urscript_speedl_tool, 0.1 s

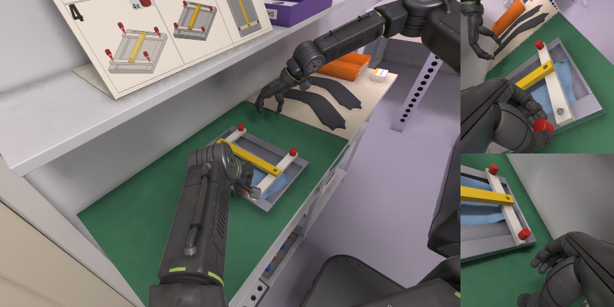R 108 438 654, 0 100 0, -99 0 15, 36, tips 13 15 105, 18 64 106, 3 64 106, -11 64 102, -23 66 92. L 6 458 353, -1 100 0, -44 0 -90, 12, tips 13 -26 104, 19 -51 105, 3 -51 105, -11 -45 102, -23 -47 91. Base. Camera 522, -4 69 72, 100 6 0

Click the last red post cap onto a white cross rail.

speedl(in_tool([0.000, 0.000, 0.000, 0.00, 0.00, 0.00]), a=5) # right
rq_move(140) # right
set_thumb([0.000, 0.000, 0.000]) # right
set_index([0.000, 0.000, 0.000]) # right
set_middle([0.000, 0.000, 0.000]) # right
set_ring([0.000, 0.000, 0.000]) # right
set_little([0.000, 0.000, 0.000]) # right
speedl(in_tool([0.032, -0.026, -0.005, 0.00, 0.01, 0.07]), a=5) # left
rq_move(255) # left
set_thumb([0.000, 0.000, 0.000]) # left
set_index([0.000, 0.000, 0.000]) # left
set_middle([0.000, 0.000, 0.000]) # left
set_ring([0.000, 0.000, 0.000]) # left
set_little([0.000, 0.000, 0.000]) # left
set_base([0.000, 0.000, 0.00])
